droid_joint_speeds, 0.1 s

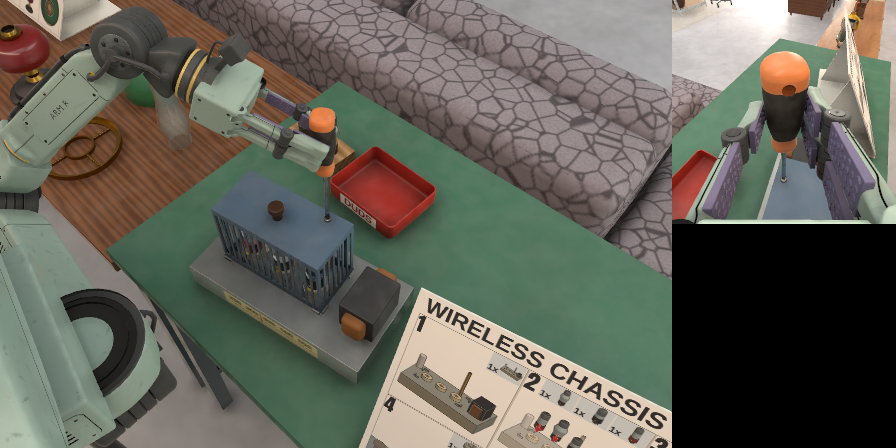R joints -101 87 44 124 -140 -64 -161, 564 67 337, 56 -74 -37, -80 -61 1, 32. Torso joints 618. Base. Camera 318 -354 833, 32 49 -81, 83 -56 -2

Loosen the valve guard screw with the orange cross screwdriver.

[-0.67, 0.40, 0.07, 0.46, 0.11, 0.73, -0.46, 1.00, 0.013, 0.000, 0.000, 0.00]
